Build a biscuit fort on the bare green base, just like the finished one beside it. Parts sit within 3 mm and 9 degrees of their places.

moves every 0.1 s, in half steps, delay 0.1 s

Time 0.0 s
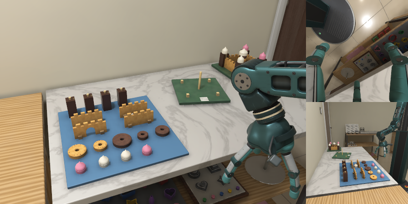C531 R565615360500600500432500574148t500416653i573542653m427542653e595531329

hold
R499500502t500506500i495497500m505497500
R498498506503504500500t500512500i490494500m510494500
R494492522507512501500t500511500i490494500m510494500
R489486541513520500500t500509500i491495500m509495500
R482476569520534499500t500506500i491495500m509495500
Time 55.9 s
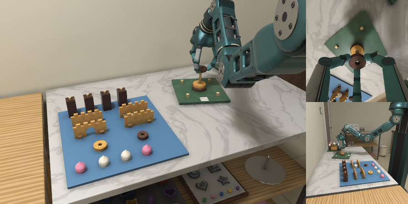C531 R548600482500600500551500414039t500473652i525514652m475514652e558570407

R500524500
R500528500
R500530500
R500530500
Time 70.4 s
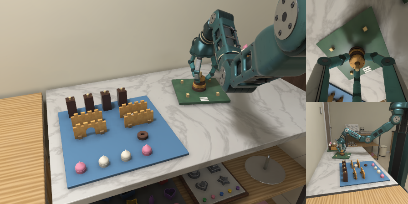C531 R549609482500600499557499418045t500470652i527516653m473516652e559572405

hold
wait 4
R500494500
R500484500
R500464500
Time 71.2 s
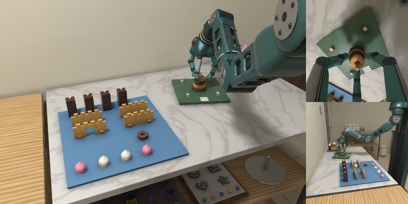C531 R549608482500600499557499418048t500468652i528516653m472516652e559572406

R498450499
R495448497500498500500
R487460491499496502500
R466476479499492502500
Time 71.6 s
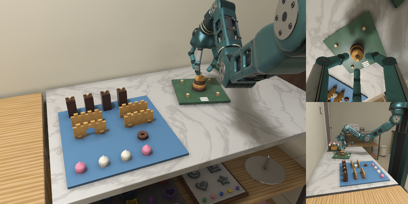C531 R548599481500600499558499419048t500468652i528516653m472516652e558569408

R443490463500488500500
R418498443500482500500
R400500423500476500500
R391500408500472500500
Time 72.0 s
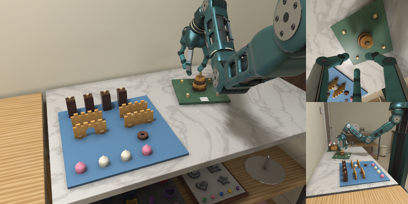C531 R535597473500600500566500425048t500468652i528516653m472516652e554573405

R394500400500472500500
R400500395499472502500
R410500391497472501500
R420500387497472501500
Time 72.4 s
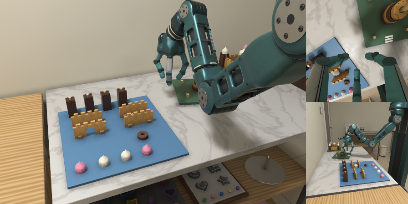C531 R514597452500600501580501440048t500468652i528516653m472516652e544581395

R427502384500470500500
R437506384499470502500
R444514384497472501500
R456530387497472501500
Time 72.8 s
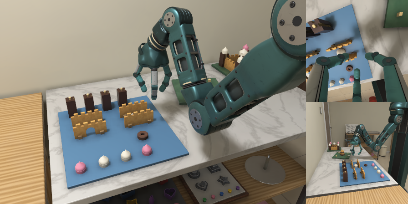C531 R499598426500600500591501459048t500468652i528516653m472516652e536590380

R466548394500474500500
R477556414499478502500
R485556434497484501500
R493540461497492501500
